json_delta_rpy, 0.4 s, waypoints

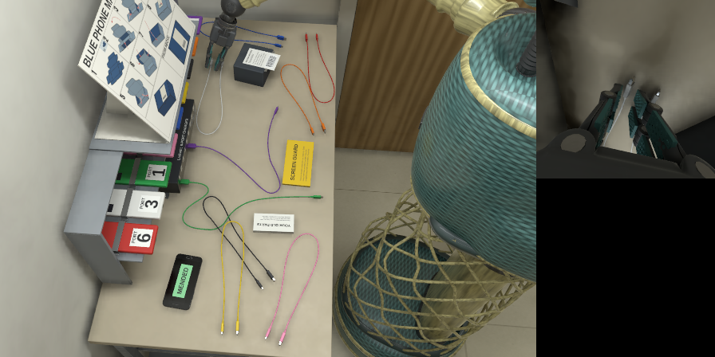R 960 -219 30, 20 41 -89, -87 -33 -35, 22. Base. Camera 181 882 1396, 24 -47 -85, -89 -45 0

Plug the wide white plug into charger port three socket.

{"arm": {"position": {"x": 2.9, "y": 1.8, "z": -2.3}, "rotation": {"roll": -0.2, "pitch": 0.4, "yaw": 0.0}, "grip": 0.00}, "base": {"forward": 0.2, "left": 0.0, "turn_left": 0.0}}
